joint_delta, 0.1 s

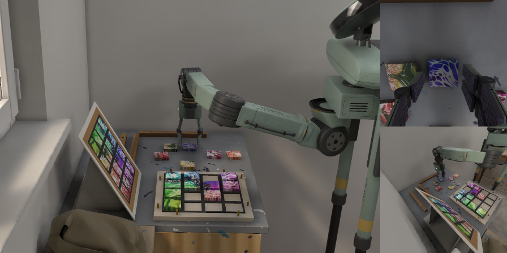R joints -18 108 90 98 72 88 11, 665 -272 42, 0 0 -100, -100 0 0, 58. Torso joints 544. Base. Camera 707 1609 847, -2 -93 -37, -100 1 3

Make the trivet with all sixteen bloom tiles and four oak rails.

R500497503502504497499500 B500500500
